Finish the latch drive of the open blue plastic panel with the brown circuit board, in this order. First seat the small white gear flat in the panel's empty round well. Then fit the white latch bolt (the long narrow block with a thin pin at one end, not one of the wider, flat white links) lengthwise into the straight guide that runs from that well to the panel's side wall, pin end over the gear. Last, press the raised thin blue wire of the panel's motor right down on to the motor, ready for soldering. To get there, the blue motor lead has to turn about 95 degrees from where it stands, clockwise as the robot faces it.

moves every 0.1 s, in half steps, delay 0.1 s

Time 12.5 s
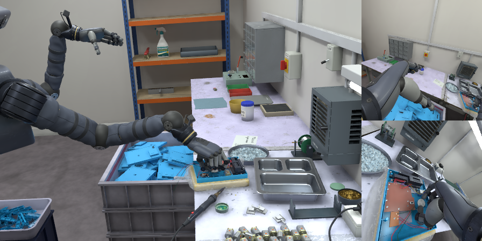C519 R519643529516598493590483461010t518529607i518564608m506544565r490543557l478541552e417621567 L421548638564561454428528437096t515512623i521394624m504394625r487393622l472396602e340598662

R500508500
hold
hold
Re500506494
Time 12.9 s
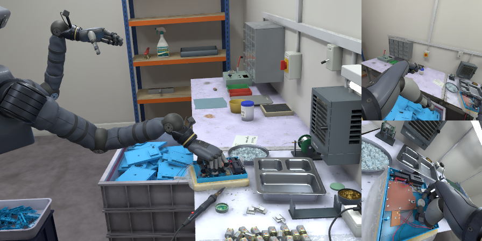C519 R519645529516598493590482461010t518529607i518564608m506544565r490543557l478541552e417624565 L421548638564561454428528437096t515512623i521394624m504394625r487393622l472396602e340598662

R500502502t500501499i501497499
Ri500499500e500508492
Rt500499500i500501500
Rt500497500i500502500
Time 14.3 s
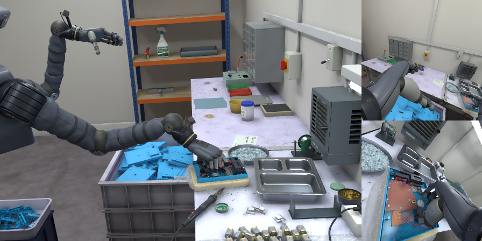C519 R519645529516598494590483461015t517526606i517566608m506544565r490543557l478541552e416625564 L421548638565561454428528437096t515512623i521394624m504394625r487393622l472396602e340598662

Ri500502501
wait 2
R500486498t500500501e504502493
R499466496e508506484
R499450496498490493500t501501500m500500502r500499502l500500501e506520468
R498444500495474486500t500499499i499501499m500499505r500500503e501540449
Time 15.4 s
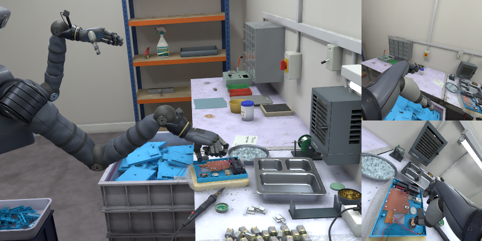C519 R519632531529596496595471487021t516522606i517572608m506544571r490541562l479539556e417636547 L421548638564561454428528437096t515512623i521394624m504394625r487393622l472396602e340598662

R495498559507438489500r500500502l500500502e506528378
R495500561506438491500m500500501e511512400
R495502561506438491500r500499501
R497502561507438489500r500499501l500500501
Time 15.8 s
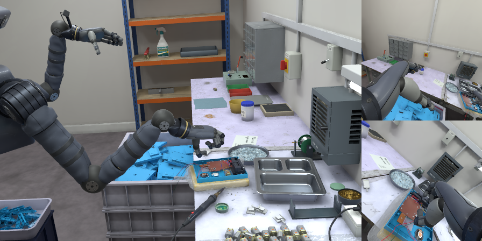C519 R518631544534593512589464528023t516521606i516573608m506544574r490542564l479539558e418642524 L421548638564561454428528437096t515512623i521394624m504394625r487393622l472396602e340598662

R499500560507440489500
R499500560507440489500
R500504558501442494500r500500501
R501508554495444497500e547468495
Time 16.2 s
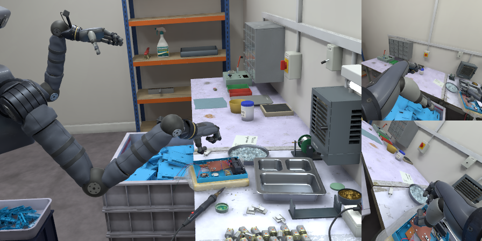C519 R518631558531590530566457562023t516521606i516573608m506544574r490541565l478539559e422640516 L421548638564561454428528437096t515512623i521394624m504394625r487393622l472396602e340598662

R501512552487448501500
R502518550481450503500
R502520548474452504500
R501522546474452506500
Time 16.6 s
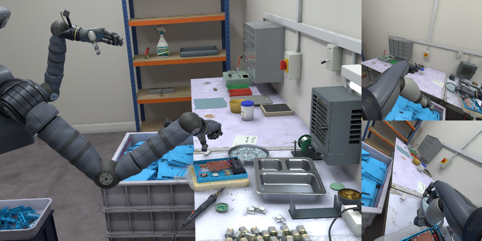C519 R517634570518593531536464586023t516521606i516573608m506544574r490541566l478539559e433631516 L421548638564561454428528437096t515512623i521394624m504394625r487393622l472396602e340598662

R500522548474452506500
R500522548474452506500
R499522545474454504500
R499522545476456504500
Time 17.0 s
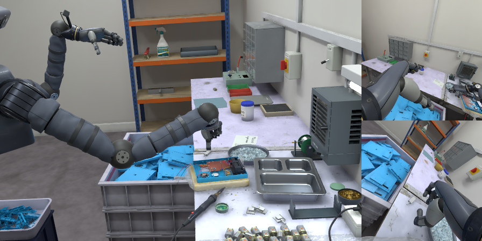C519 R517640579505599516503484599023t516521606i516573608m506544574r490541566l478539559e446616523 L421548638565561454428528437096t515512623i521394624m504394625r487393622l472396602e340598662

R498518539481464503500
R497512526485474502500
R497508514491484502500
hold
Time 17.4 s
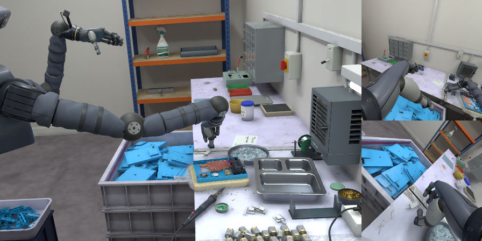C519 R516644586500600501477499597023t516521606i516573608m506544574r490541566l478539559e453599535 L421548639565561454428528437096t515512623i521394624m504394625r487393622l472396602e340598662

hold
R502508500501496494500
R502516500502492490500
R502522500503490488500
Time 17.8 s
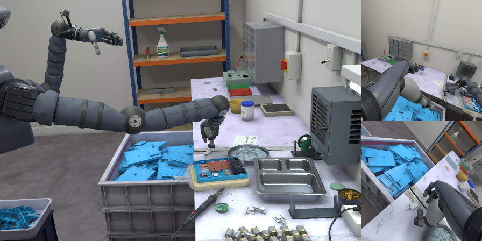C519 R517645587501600500473500596023t516521606i516573608m506544574r490541566l478539559e453596536 L421548638564561454428528437096t515512623i521394624m504394625r487393622l472396602e340598662

R502522500503490488500
R502518500502494490500
R500518500501496494500
R500518500
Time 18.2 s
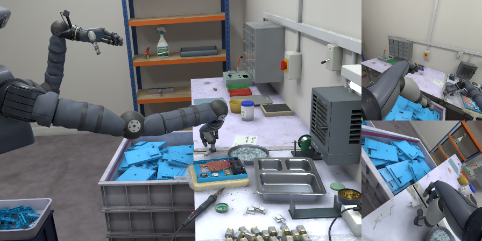C519 R517649587509600502466501594023t516521606i516573608m506544574r490541566l478539559e452600535 L421548638564561454428528437096t515512623i521394624m504394625r487393622l472396602e340598662

R500518500
R500512500
hold
hold
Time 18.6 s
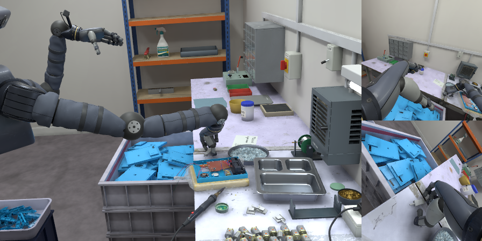C519 R517653587510599503465501594023t516521606i516573608m506544574r490541566l478539559e452600536 L421548638564561454428528437096t515512623i521394624m504394625r487393622l472396602e340598662

Rt501504500i501496500
Rt501505500i501495500
Ri500495500
Ri500495500
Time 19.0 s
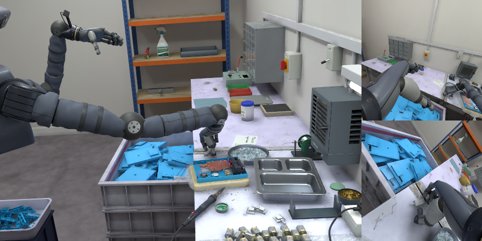C519 R517653587510599503465501594017t517524606i517569608m506544574r490541566l478539559e452600535 L421548638564561454428528437096t515512623i521394624m504394625r487393622l472396602e340598662

Rt500501500i501495500
Rt500502500i501495500
Rt500503500i501495500
Rt500504500i500495500
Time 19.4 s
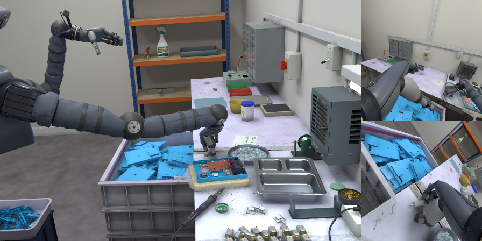C519 R517653587510599503465501594012t517527606i518563608m506544574r490541566l478539559e452600535 L421548638564561454428528437096t515512623i521394624m504394625r487393622l472396602e340598662

Rt500504500i500495500
Rt500504500i500495500
Rt500503500i500495500
Rt500503500i500495500
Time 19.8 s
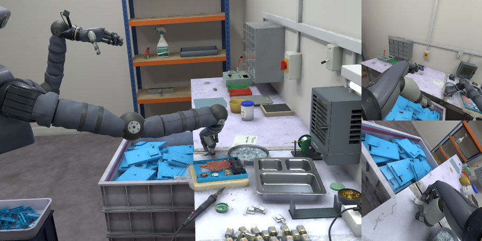C519 R517653587510599503465501594004t517531607i518558608m506544574r490541566l478539559e452600535 L421548638564561454428528437096t515512623i521394624m504394625r487393622l472396602e340598662

Rt500501499i500498498
Rt501503498i501496497m500500498r500500498l501501498
Rt501505497i501494496m500500497r500500497
Ri501494496m500500497l501501497
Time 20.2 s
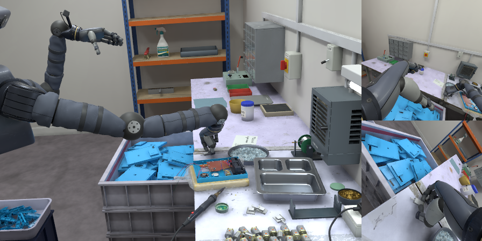C519 R517652587510599503465501594003t518532606i518558608m506544573r490541565l479539558e452600535 L421548638564561454428528437096t515512623i521394624m504394625r487393622l472396602e340598662

Rm500500497r500500497
Rm500500497r500500497l500500498
Rm500500497r500500497l500500498
R500498500
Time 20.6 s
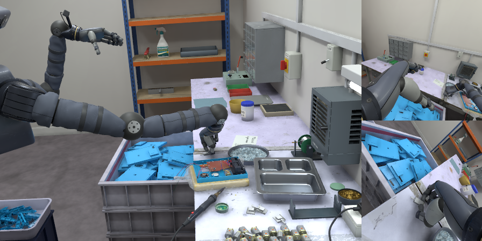C519 R517652587510599503465501594003t518533606i518558608m506544569r490541561l479540555e452600535 L421548638564561454428528437096t515512623i521394624m504394625r487393622l472396602e340598662

R500490498502502500500m500500497r500500497l500501498
R501478494502508500500
R501462480502520500500m500500497r500501497l500501498
R502448468504532501500
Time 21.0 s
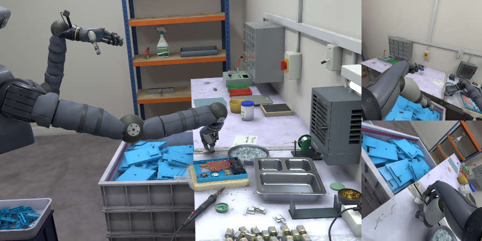C519 R518649586510599503470500595003t518533607i518558608m506544566r490541558l479541553e452602534 L421548639564561454428528437096t515512623i521394624m504394625r487393622l472396602e340598662

R501438455506544501500m500501498l500501498
R503432449508552502500m500501498r499501499
R502444443508556500500
R503460441506558500500e472546456
